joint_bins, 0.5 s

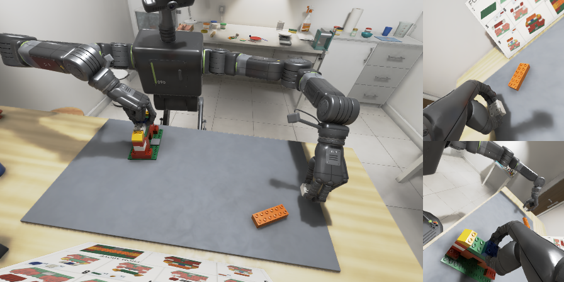R joints 124 41 -94 109 124 -59 -27, 434 -44 116, 1 2 -100, -1 100 2, 25, tips 15 27 124, 22 67 125, 8 67 125, -10 43 56, -22 42 51. L joints 116 60 -97 65 97 -60 -5, 650 466 71, 0 0 -100, -99 15 0, 27, tips 15 -25 124, 24 -67 125, 6 -67 125, -10 -43 56, -22 -42 50. Torso joints 146. Base. Camera 965 172 525, -74 3 -68, -1 100 5

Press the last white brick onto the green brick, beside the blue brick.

137 127 126 126 136 126 127 82 124 92 144 129 149 135 129 146 134 128 128 128 128 128 128 143 140 124 180 133 122 133 32 128 131 129 128 126 129 128 127 128 128 128 128 128 128 128 128 128 128 128
